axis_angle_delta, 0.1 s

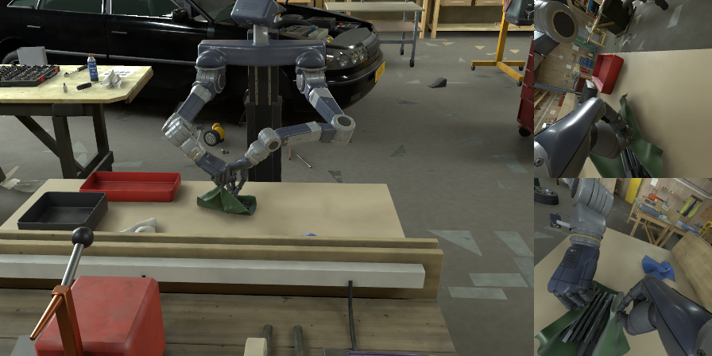R 587 -112 941, -25 6 -97, 27 96 0, 0, tips 15 40 123, 16 54 124, 7 45 63, -11 43 56, -22 42 51. L 503 -78 871, 39 -14 -91, 30 95 -2, 0, tips 14 -36 124, 24 -45 124, 6 -46 125, -10 -43 56, -22 -41 51. Base. Camera 2239 151 1744, -90 -5 -43, -6 100 -1

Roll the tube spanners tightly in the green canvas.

right position: 0.0 0.0 0.0; rotation: 0.65 0.76 0.01 0.6; thumb: 0.3 2.4 -1.1; index: 0.5 -2.3 -1.2; middle: 0.0 -0.1 0.1; ring: 0.0 0.0 0.0; little: 0.0 0.0 0.0
left position: 0.1 0.0 0.1; thumb: 0.4 -2.8 -1.2; index: -0.5 1.2 -0.6; middle: -0.2 1.3 -0.7; ring: 0.0 0.0 0.0; little: 0.0 0.0 0.0
base: 0.0 0.0 0.0
